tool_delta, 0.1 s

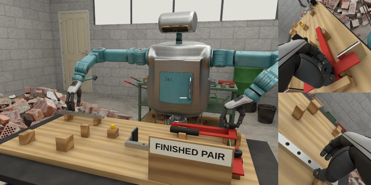R -350 326 1137, 0 100 0, -34 0 -94, 36, tips 15 22 124, 21 72 125, 4 73 125. L 404 334 878, 1 100 0, 98 -1 -21, 26, tips 16 -26 124, 21 -67 125, 4 -67 125. Base. Camera 1222, 0 22 98, 100 0 0

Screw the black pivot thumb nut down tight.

R500500500500500500501t500500500i500500500m500500500 L499499500500500556485t500491498i499508498m500502499 B500500500
